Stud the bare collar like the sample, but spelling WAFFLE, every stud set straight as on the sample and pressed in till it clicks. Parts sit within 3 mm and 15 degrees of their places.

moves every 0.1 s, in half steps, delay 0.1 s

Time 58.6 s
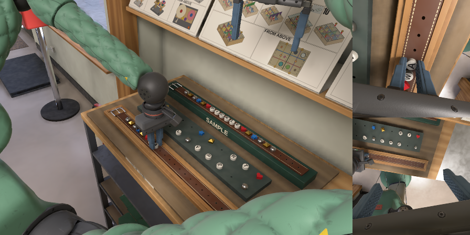C537 R545559394500600500588500453110e545534272 L485662431500600500421500438029e382555481

L496496499
L496492499
L498482500e502498498
L498472502e497494496
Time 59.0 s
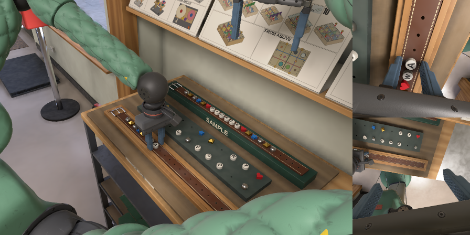C537 R545558394500600500588500453110e545534271 L485661431500600500421500438033e381555481

L497468510500506500500e490500503
L497472523500510500500e485510510
L496478545500514500500e478518517
L497484563500516500500
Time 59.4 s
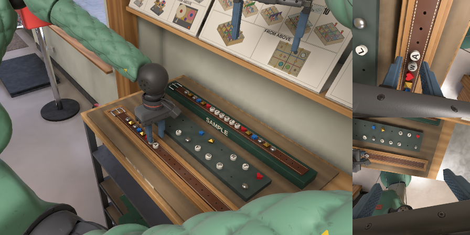C537 R545558394500600500588500453110e545534271 L485656434500600500418500442033e378553481

L497488581500516500500
L498494591500516500500
L497498595500516500500e475536526
L497498595500516500500e477532523
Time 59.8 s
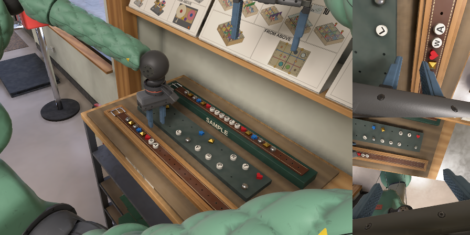C537 R545558394500600500588500453110e545534271 L485654452500600500412500452033e371559486

L497498593502516500500e481534523
L497496593502516500500e483536523
L497498597502516500500e485536520
L497498593500516498500e491536519
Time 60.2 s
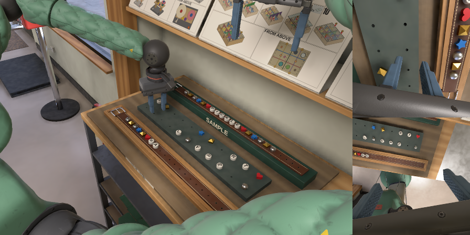C537 R545558394500600500588500453110e545534271 L485654472500600500407500463033e365565491

L496498589500516500500e492534517
L497498583502516500500e498532516
L499508567502516500500e504532516
L497514551502516500500e506530513
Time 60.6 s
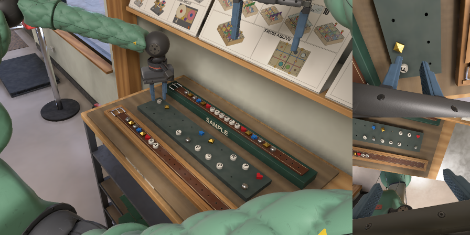C537 R545558394500600500588500453110e545534271 L485654491500600500403500475033e361572494

L497520535502512500500e508528511
L497516521500508500500e509522509
L497508508
hold
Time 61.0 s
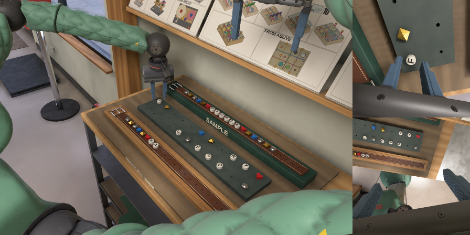C537 R545558394500600500588500453110e545534271 L485658498500600500402500483033e361576496

hold
hold
L498506498
L498516500
L498518500
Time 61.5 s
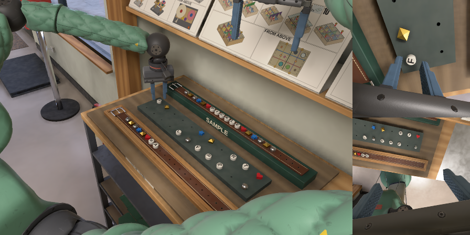C537 R545558394500600500588500453110e545534271 L485659497500600500402500483033e361576496

L498512498
L498504498
hold
L498496498500500498467
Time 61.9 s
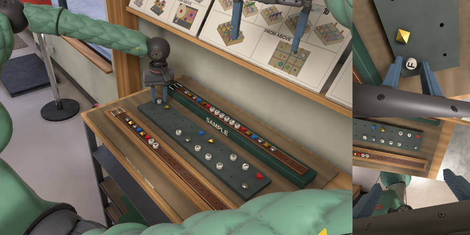C537 R545558394500600500588500453110e545534271 L485663498500600500402500483033e362578497

hold
hold
hold
L498496500
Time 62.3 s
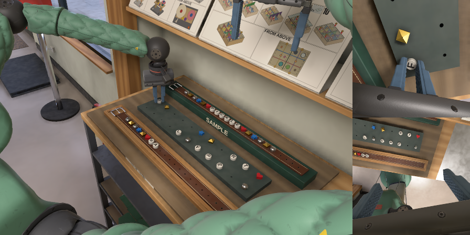C537 R545558394500600500588500453110e545534271 L485662497500600500402500483017e361578497

L498484500
L497470496
L496462486502496500500
L496464474502492500500
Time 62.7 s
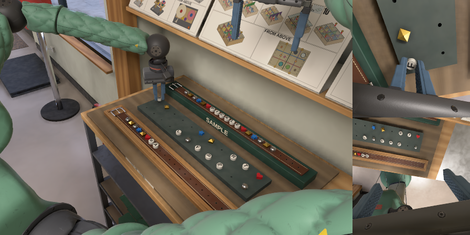C537 R545558394500600500588500453110e545534271 L485659497501600500402500482017e361577496

L501468451500488500500e516474488
L503474431498484500500
L504484413500484500500
L502494401500484500500
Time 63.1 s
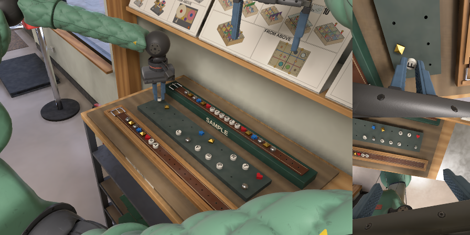C537 R545558394500600500588500453110e545534271 L486653486500600500404500472017e362571494

L504498396500484500500e534476485
L504498396498484500500e538474483
L504496395498484500500e540474480
L502496395498484500500e542476480
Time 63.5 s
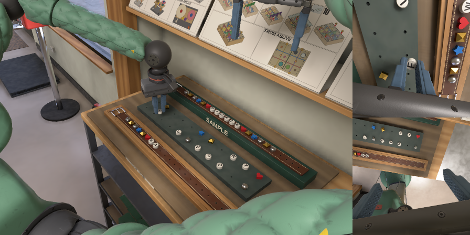C537 R545558394500600500588500453110e545534271 L487653464500600500408500461017e367564490

L502498395500484500500e545474478
L504498398500484500500e547472475
L503498403498484500500
L502496411498484500500
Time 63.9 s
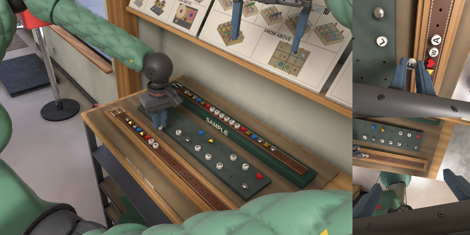C537 R545558394500600500588500453110e545534271 L488653442500600501413500451017e375557484

L502500427500484498500
L500506441500484498500
L498506460500486500500e530490486
L499504476498492500500e523494491
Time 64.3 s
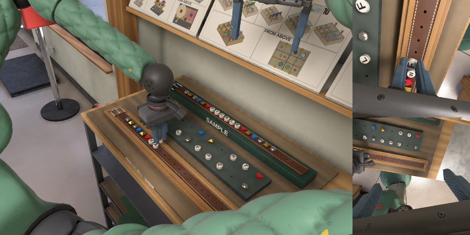C537 R545558394500600500588500453110e545534271 L489654428500600500420501441017e382552479

L499502490498496500500e514502498
Le508508503
hold
L498496498
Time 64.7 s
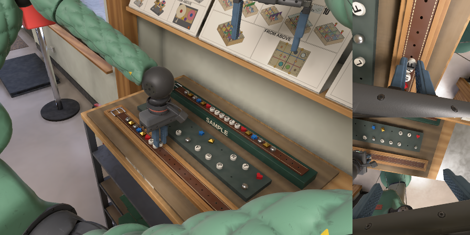C537 R545558394500600500588500453110e545534271 L489655426500600500421500438017e384551477

hold
hold
L498508498
L496518499
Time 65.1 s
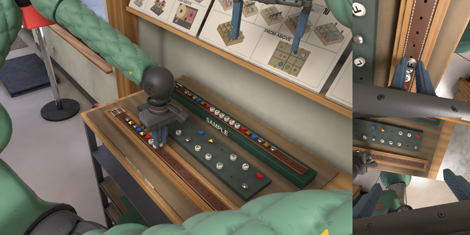C537 R545558394500600500588500453110e545534271 L489655426500600500421500438017e385551477

L496522499
L498518500
L498514500
L498512498
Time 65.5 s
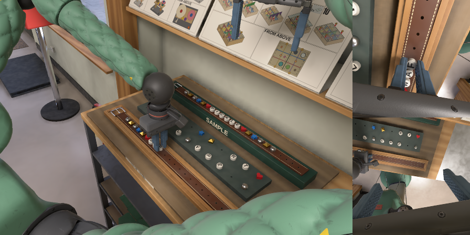C537 R545558394500600500588500453110e545534271 L489660426500600500421500438017e386552478

L498512498
L498510498
L498512500
L498514500500500500500
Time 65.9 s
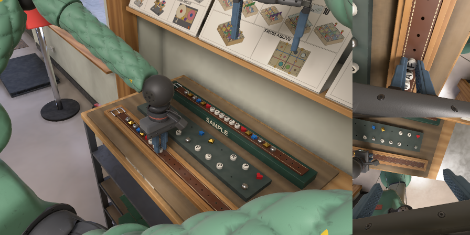C537 R545558394500600500588500453110e545534271 L489661426500600500421500438017e387553478

L498514498
hold
hold
L498506500
L498498498500500500516
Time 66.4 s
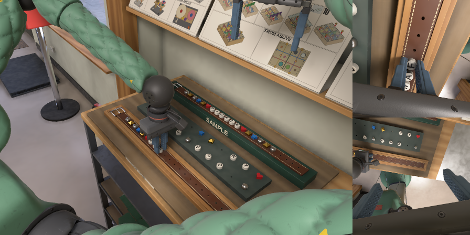C537 R545558394500600500588500453110e545534272 L489661426500600500421500438017e387553478

hold
L496496499
hold
L496492499
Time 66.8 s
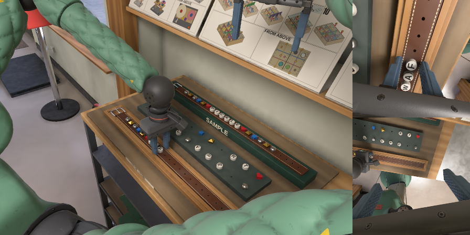C537 R545559394500600500588500453110e545534271 L489661426500600500421500438033e387553478

L498484498
L500472500500498500500
L508470501500492500500e503490492
L518472501500486498500
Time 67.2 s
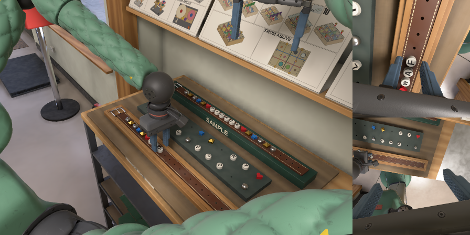C537 R545558394500600500588500453110e545534271 L489658426500600500422500437033e386552478

L535478503500480500500
L549484505500476500500
L564490507500474500500
L572496508500476500500e566506481
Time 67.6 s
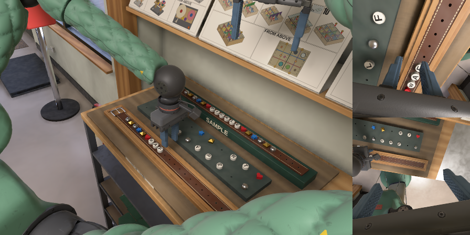C537 R545558394500600500588500453110e545534271 L498654427500600500433500426033e391550475

L572498508500476498500
L568498507500474498500
L551506507502474500500
L541516504502476500500
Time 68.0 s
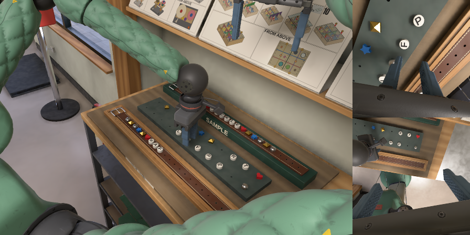C537 R545559394500600500588500453110e545534271 L514654428500600500448500415033e402550470

L527518502500480498500
L516516500500486498500
L506508501
hold
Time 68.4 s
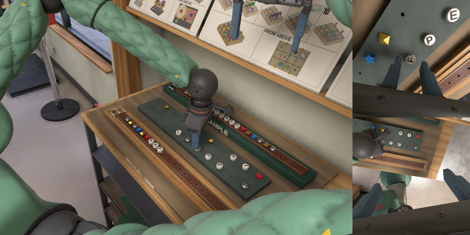C537 R545558394500600500588500453110e545534271 L519658429500600500459500409033e409552468

hold
hold
L496506499500504500500
L496516499500506500500
L496518501
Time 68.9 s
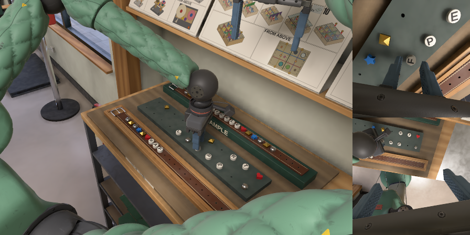C537 R545558394500600500588500453110e545534271 L519659429500600500458500409033e410552468

L498512500
L498504498
L496500499
hold
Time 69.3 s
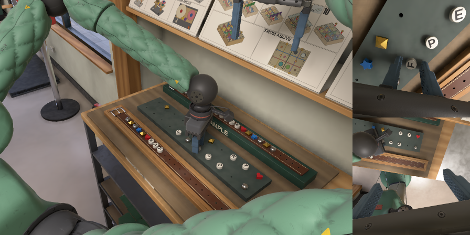C537 R545558394500600500588500453110e545534271 L519663429500600500456500410033e411554468

L498496500500502500467
hold
L498498498
hold
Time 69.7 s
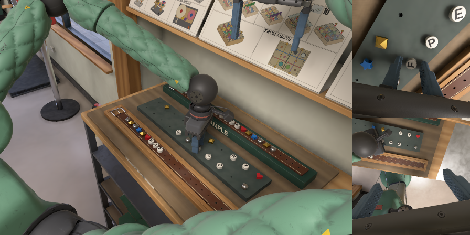C537 R545558394500600500588500453110e545534271 L519662429500600500456500410026e411554469

hold
hold
L498490498e507500495
L498476500e503496494
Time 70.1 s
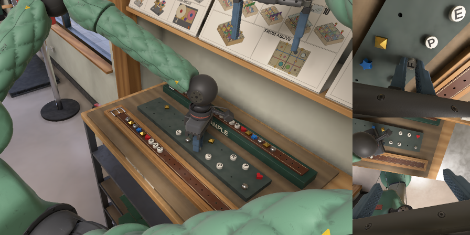C537 R545558394500600500588500453110e545534271 L519663429500600500456500410017e411554469

L492464497500504500500
L479462495500512500500
L462466489500520498500
L443472482500524500500
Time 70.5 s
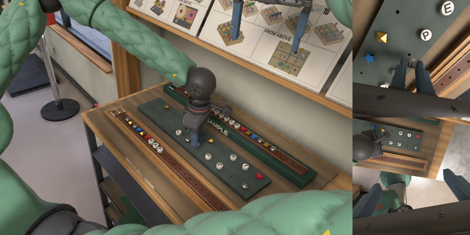C537 R545558394500600500588500453110e545534271 L517656428500600500451500413017e408551468

L426480476500528500500
L418490473500530500500
L424498474500530500500e458502520
L436504479500528502500e470506516
